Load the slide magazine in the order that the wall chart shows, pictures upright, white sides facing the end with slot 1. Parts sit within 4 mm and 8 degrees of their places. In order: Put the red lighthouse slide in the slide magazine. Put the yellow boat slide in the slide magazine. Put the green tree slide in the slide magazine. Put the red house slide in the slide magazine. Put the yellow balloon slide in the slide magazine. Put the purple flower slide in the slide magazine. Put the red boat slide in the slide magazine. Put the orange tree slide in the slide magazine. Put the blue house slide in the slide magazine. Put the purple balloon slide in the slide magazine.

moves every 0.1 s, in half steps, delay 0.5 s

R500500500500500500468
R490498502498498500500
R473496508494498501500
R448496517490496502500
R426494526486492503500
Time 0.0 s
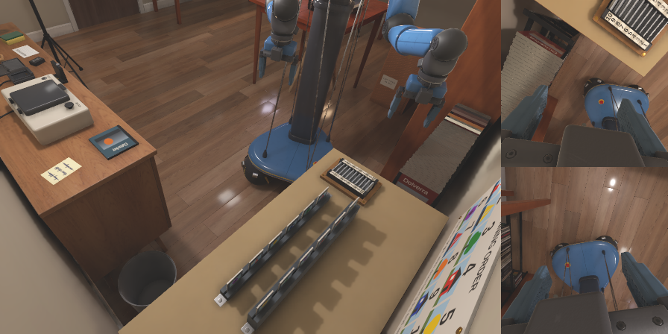C548 R533633477499600500407500536094e534600553 L631633429500600500407500536094e634596506

R413490535485490505500
R411490543483490506500
R413490551481490506500
R416490559481490506500
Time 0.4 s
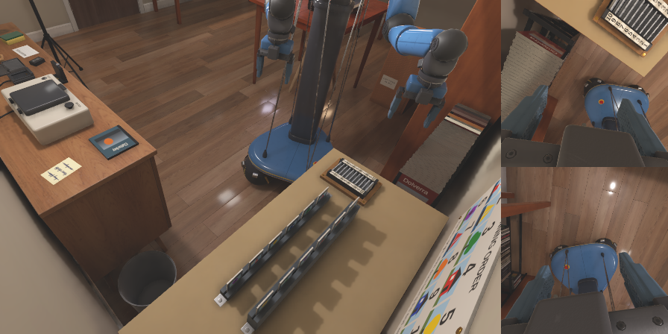C548 R529632478499600497406500534081e534600555 L631633429500600500407500536094e634596506

R422490566481490506500
R423492573481490506500
R427492579485492505500
R432490584491494504500
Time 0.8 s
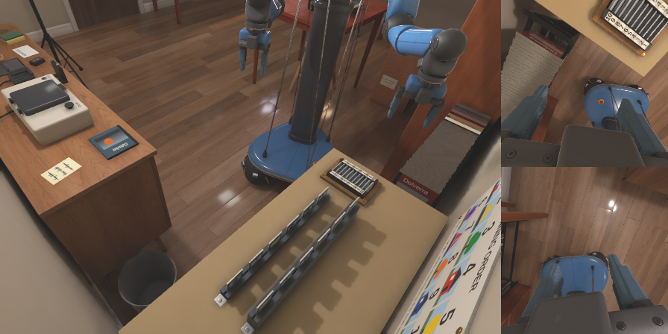C548 R510630486497599484404501527062e530603565 L631633429500600500407500536094e634596506

R439492587495496503500
R445494587
R456494573
R470496553
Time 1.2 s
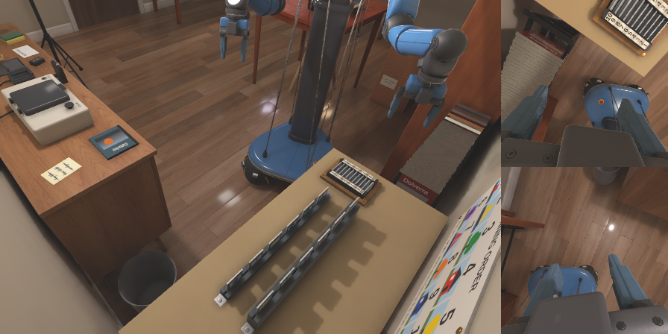C548 R493628502495595470402501519062e532605581 L631633429500600500407500536094e634596506

R484498530
hold
hold
R500500500
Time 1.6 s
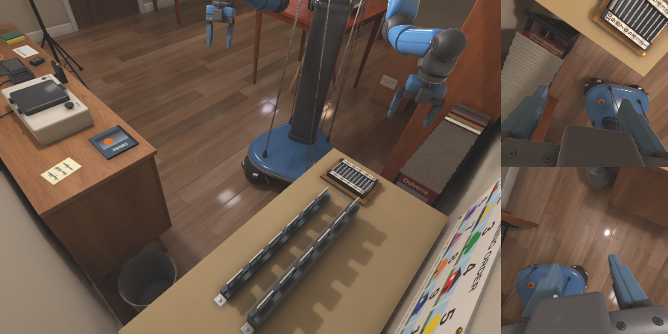C548 R480627520494594466401500517062e537606588 L631633429500600500407500536094e634596506

B501499502
B504496507
B508491514
R498502498 B512486522
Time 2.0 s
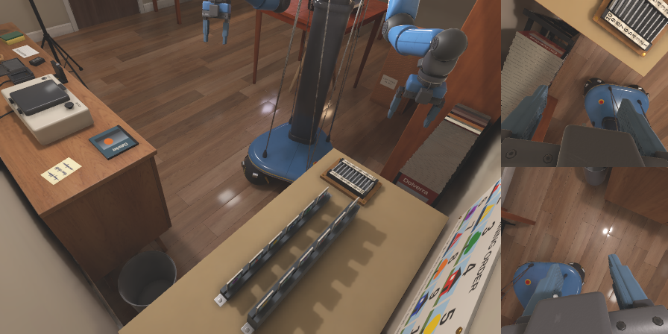C548 R477626526494594466401500517062e538606588 L631633429500600500407500536094e634596506

B515482529
B519478535
B523474540
B526471547
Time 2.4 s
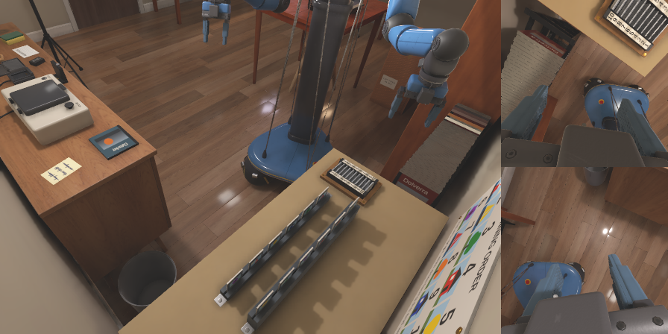C548 R476626524494594466401500516062e537606587 L632633430500600500406500534094e634596506

B529469553
B532466557
B535463561
B537461565
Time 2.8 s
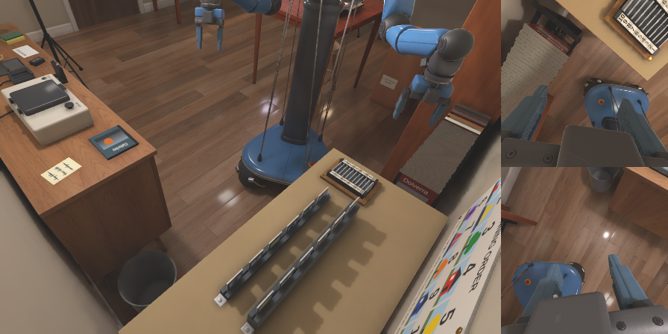C548 R472626509498594466400500506062e528606579 L636633430500600500403500525094e631596506

B538459569
B540458571
B541457572
B542456574
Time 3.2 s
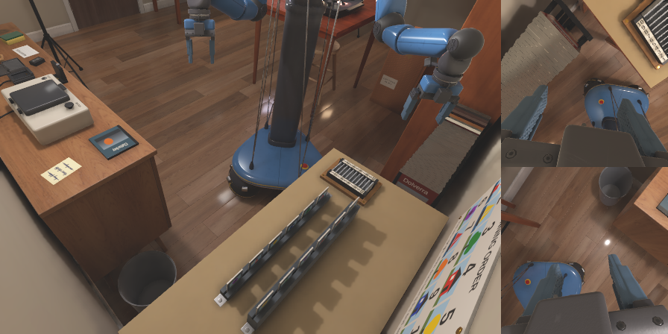C548 R468626479504594466401500487062e508606556 L644633432500600500400500507094e624596506

B542456575
B542456574
B541457573
B541458571
